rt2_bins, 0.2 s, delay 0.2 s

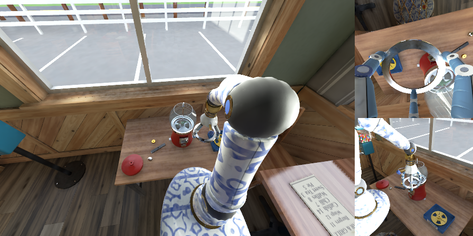R 395 -69 309, 0 1 -100, 66 75 1, 129, tips 0 -74 148, 62 35 147, -63 36 148. Base. Head -7 49. Camera 18 141 883, 66 -8 -75, -12 -99 0

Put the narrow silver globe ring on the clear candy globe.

0 143 145 154 128 127 142 50 128 128 128 128 128 128 128 128 128 128 128 128 128 128
